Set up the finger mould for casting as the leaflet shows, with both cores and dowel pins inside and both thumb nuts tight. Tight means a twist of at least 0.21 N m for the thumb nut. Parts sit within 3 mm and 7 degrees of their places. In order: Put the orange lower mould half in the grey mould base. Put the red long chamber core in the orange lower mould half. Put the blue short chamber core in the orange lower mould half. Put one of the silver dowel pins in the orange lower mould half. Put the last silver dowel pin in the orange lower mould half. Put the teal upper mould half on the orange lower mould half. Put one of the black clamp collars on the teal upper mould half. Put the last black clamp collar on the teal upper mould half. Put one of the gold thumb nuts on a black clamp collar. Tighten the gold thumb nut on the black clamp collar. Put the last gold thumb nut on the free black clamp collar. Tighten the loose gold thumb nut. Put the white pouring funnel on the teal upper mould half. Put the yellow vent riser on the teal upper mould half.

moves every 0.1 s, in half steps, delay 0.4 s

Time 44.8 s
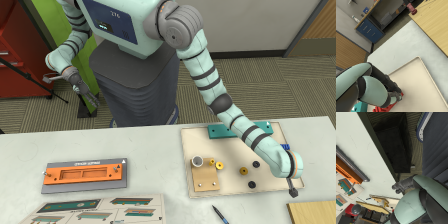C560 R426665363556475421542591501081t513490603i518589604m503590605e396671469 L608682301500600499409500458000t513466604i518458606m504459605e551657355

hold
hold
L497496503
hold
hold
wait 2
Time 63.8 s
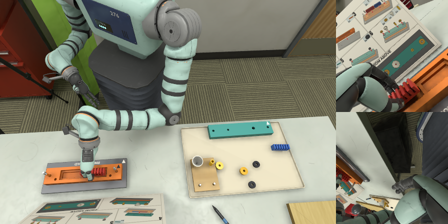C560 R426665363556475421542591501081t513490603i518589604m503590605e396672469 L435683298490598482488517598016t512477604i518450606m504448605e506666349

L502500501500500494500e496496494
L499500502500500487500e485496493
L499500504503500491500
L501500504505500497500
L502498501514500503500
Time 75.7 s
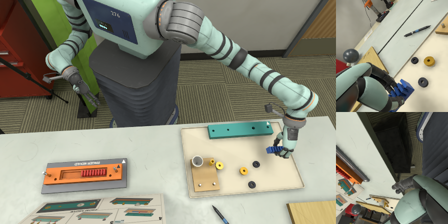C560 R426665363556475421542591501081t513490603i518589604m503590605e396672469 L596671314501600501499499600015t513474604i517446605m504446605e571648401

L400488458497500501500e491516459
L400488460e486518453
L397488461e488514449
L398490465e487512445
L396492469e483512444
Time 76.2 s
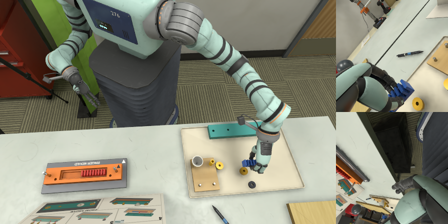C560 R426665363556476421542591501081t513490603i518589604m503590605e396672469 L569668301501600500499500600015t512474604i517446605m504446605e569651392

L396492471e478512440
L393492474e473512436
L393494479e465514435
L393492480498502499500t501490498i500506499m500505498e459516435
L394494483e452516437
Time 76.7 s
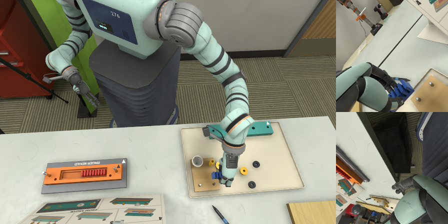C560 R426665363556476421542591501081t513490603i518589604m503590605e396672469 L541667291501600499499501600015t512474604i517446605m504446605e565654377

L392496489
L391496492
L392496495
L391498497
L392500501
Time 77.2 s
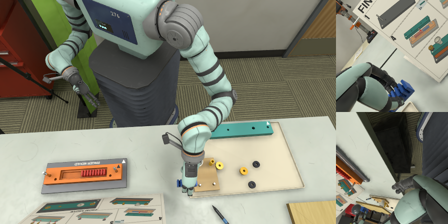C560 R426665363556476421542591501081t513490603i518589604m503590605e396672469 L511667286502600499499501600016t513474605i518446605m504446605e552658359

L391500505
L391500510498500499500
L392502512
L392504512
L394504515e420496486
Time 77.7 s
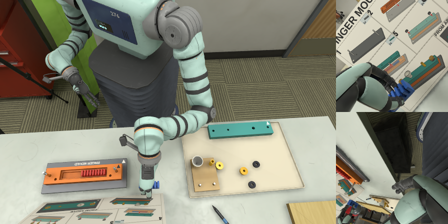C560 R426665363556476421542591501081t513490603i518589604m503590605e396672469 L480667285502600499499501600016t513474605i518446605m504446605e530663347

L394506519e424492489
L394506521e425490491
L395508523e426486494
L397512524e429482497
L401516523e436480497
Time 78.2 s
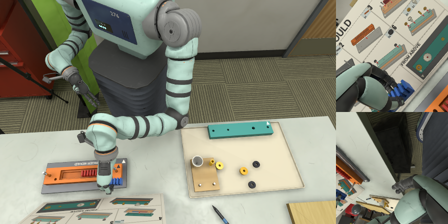C560 R426665363556475421542591501081t513490603i518589604m503590605e396672469 L450669288503600498499502600016t513474605i518446605m504446605e506663343

L409520524e442478497
L425524521
L444528515
L470530509
L492528504t502489497
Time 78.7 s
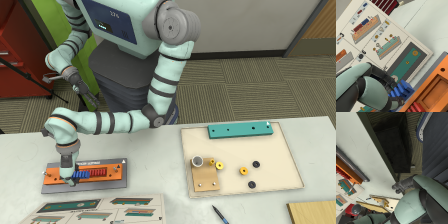C560 R425665363556475421542591501081t513490603i518589604m503590605e396672469 L422674295503600498499502600016t513474605i518446605m504446605e486658343

L502516501
hold
hold
L502498501
L502498501498500499500
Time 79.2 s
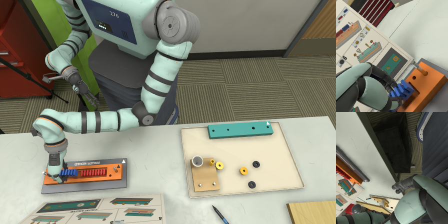C560 R425665363556475421542591501081t513490603i518589604m503590605e396672469 L414681297502600498499502600016t513474605i518446605m504446605e482657343

L505500504490500499500
L506504506482500496500
L504506508477500494500
L502506507477500494500
L501508504485500495500
L501506503
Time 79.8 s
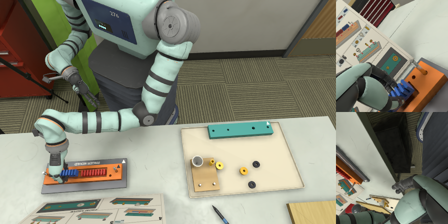C560 R425665363556475421542591501081t513490603i518589604m503590605e396672469 L414682297503600493499507600016t514474605i518446605m504446605e484658343

L499502502
L497500501
L502498501500502506500
L505498504500502513500e520504490
L505500504501500511500t500489496
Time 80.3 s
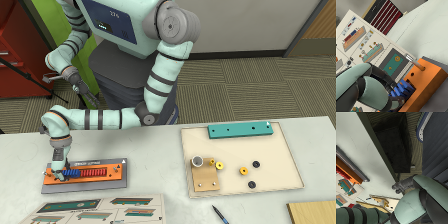C560 R425665363556475421542591501081t513490603i518589604m503590605e396672469 L414685298507598479500521598016t514474605i518446605m504446605e484658344

L503500503505498504500
L500498500515500501500
L499498496523500501500
L502500494524500504500
L502500494522500503500
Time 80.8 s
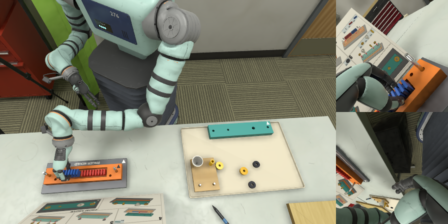C560 R426665363556475421542591501081t513490603i518589604m503590605e396672469 L414685298501598480499520598015t514474605i518446605m504446605e487659343

L501498496
L503498499504500499500
L502498501
Lt500491498
hold
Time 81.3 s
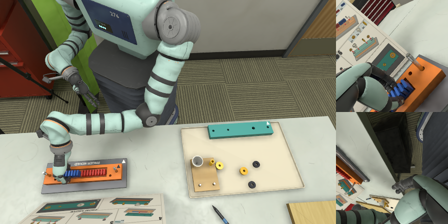C560 R426665363556475421542591501081t513490603i518589604m503590605e396672469 L414686297499600499499501600015t513474604i518445605m504446605e485658343

hold
hold
Lt500493498i500505498m500504499
Lt500498500i500502500m500501500
Lt500501500i500499500m500499500
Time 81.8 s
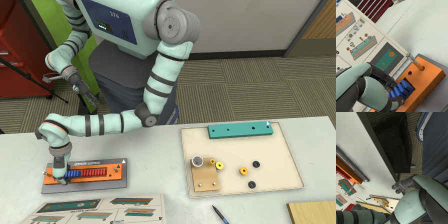C560 R426665363556475421542591501081t513490603i518589604m503590605e396672469 L414686297500600500499500600015t513474604i518445605m504446605e485657342

Lt500502500i500499500m500499500
Lt500503500i500498500m500498500
Lt500504500i500497500m500498500
Lt500508500i500494500m500495499
Lt500508500i500494500
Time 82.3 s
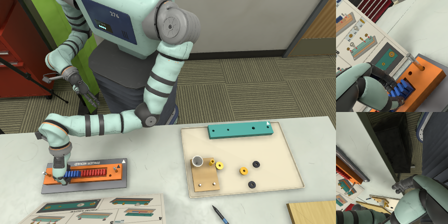C560 R426665363556475421542591501081t513490603i518589604m503590605e396672469 L414686297500600500499500600017t513474604i518444605m504444606e485657342

Lt499507500i500494500m500497500
Lt500502500
hold
Lt500499500
L502496501t500499500
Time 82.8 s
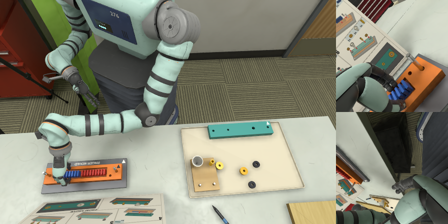C560 R425665363556475421542591501081t513490603i518589604m503590605e396672469 L414686297500600500499500600030t513482604i518439605m504440605e485657342

L502490501
L502480501i500502500
L501470503i500503500
L501462503
L502462501e491492495
L502466501e494492494
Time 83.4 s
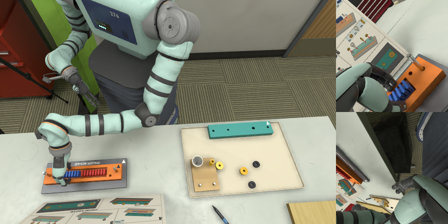C560 R425665363556475421542591501081t513490603i518589604m503590605e396672469 L414685297500600500499500600031t513482604i518437605m504439605e484657343

L502478501
hold
hold
hold
hold
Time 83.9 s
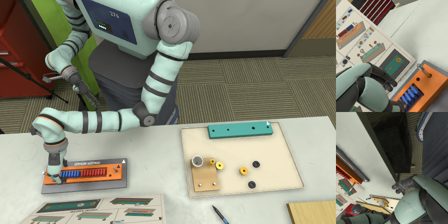C560 R425665363556475421542591501081t513490603i518589604m503590605e396672469 L414676297499600500499500600030t513482604i518440605m504439605e482656342

hold
L503498503
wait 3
Lt500501500i500499500m500501500
Lt500507502i499492502m500508495
Lt499517501i497481501m501521480
Lt500524499i496478499m501521468
Lt500522498i496480497m502514467
Lm502505479
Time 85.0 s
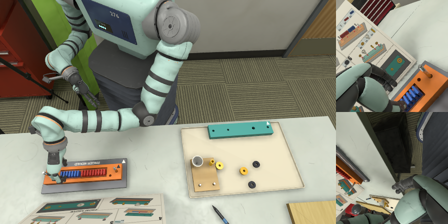C560 R425665363556475421542591501081t513490603i518589604m503590605e396672469 L415676297500600500499500600030t513482604i518439605m504440605e482656342

Li499494498m500501488
Lm500501494
hold
Lt500501500
Lt500498501i500501501
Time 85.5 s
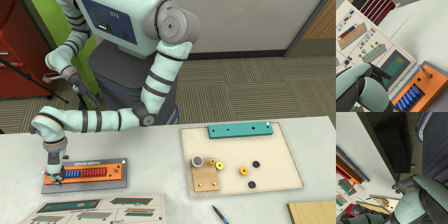C560 R425665363556475421542591501081t513490603i518589604m503590605e396672469 L415676297500600500499500600059t513509604i513412604m505463567e482656342

L515492499499502502500t500491500i499510499
L537484498499506502500t500489497i500518490e539504484
L562482498500510500500t500489493i500515489e561508481
L584486497500514500500t500489487i500510488e577516490
L598490497500516500500t500489489i500509495e590518495
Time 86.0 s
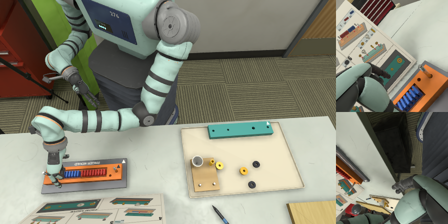C560 R425665363556475421542591501081t513490603i518589604m503590605e396672469 L416676297499600500499500600056t513508604i513414604m505464563e483657342

L605490496501516498500t500488493i501510498e602514499
L608492494501518498500t500490497i501510500e610504499
L609494495501522498500t501490499i501506500
L611498496501524498500t501497499i501504499
L611498496502526501500i500502500
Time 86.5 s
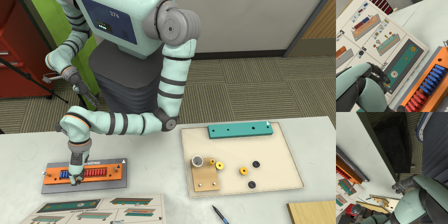C560 R426665363556475421542591501081t513490603i518589604m503590605e396672469 L438673296499600499512501599027t513489592i513436592m505464563e506661340

L609498495502526501500t500501500
L609498495501528498500t500498500
L609500497501528498500t500496500
L607500496500528500500t500499500i500502499m500500499
L607500496500528500500t500497499i501504498m500500498
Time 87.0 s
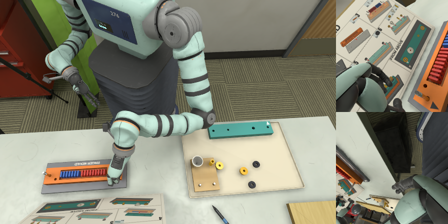C560 R426665363556475421542591501081t513490603i518589604m503590605e396671469 L468672294499600500535500594016t514482590i514443592m505464563e541656343

L607500496500528500500t500500499i500501499m500499500e573456559
L607502496500528500500t500498500i500499500m500500501e559464558
L608504494498526499500m500500501e548466552
L608506494499522497500e537470546
L607508496501520498500e524480540
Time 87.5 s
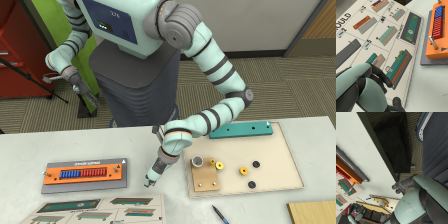C560 R426665363556475421542591501081t513490603i518589604m503590605e396671469 L498673292499600500559500581012t514479590i515445591m505464561e568642358

L604510497501520498500
L598512497499518497500
L585512497499514497500
L572516499501510498500
L551520500501508498500
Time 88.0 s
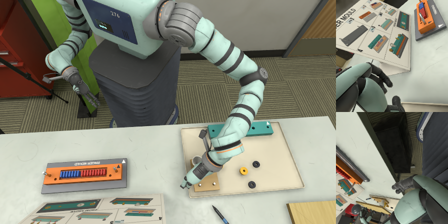C560 R426665363556475421542591501081t513490603i518589604m503590605e396672469 L528676290499600500575501566011t514478590i514443591m505464562e577636370

L529522501499506497500
L513516500499504497500
hold
L499498502500500500500
hold
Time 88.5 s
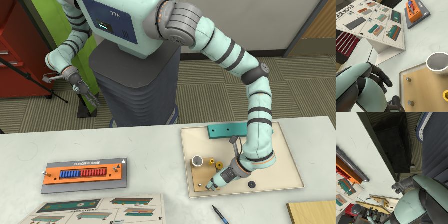C560 R426665363556476421542591501081t513490603i518589604m503590605e396672469 L546682289499600500581501558011t514478590i514443591m505464562e578636372

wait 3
L497494503
hold
hold
L499500502
L499514502
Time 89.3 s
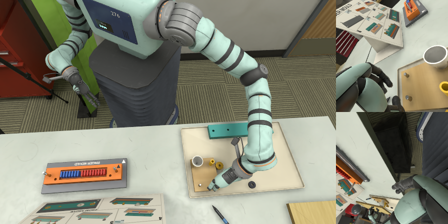C560 R426665363556476421542591501081t513490603i518589604m503590605e396672469 L546683289500600500582500558011t514478590i514443591m505464562e577636372

L499528502
L499532502
L501530503
L499526504
L499522504
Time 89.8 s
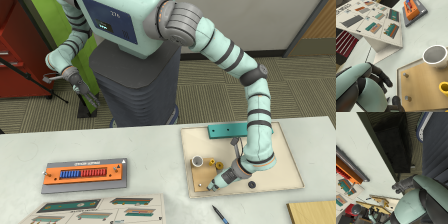C560 R426665363556476421542591501081t513490603i518589604m503590605e396672469 L546685289500600500582501558011t514478590i514443591m505464562e576638372

L499514502
L499508502
L499504502
hold
hold
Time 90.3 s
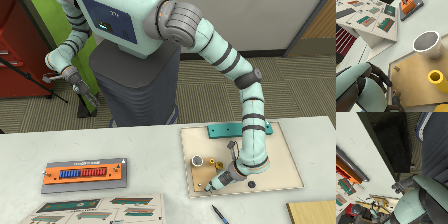C560 R426665363556476421542591501081t513490603i518589604m503590605e396672469 L546693289499600500582500557011t514478590i514443591m505464562e574642372

Lt501497500i500502500
Lt501495500i501504500
Li500504500
Lt500497500i500504500
Li500504500
Lt500499500i501505500
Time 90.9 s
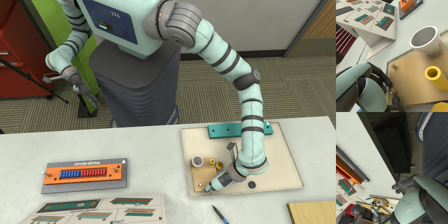C560 R426665363556476421542591501081t513490603i518589604m503590605e396672469 L546695289500600500582500558010t514477590i515444591m505464562e573643372

Lt500499500i501505500
Lt500498500i501505500
Lt500497500i500505500
Lt500499500i500503500
Lt500499499i500501499
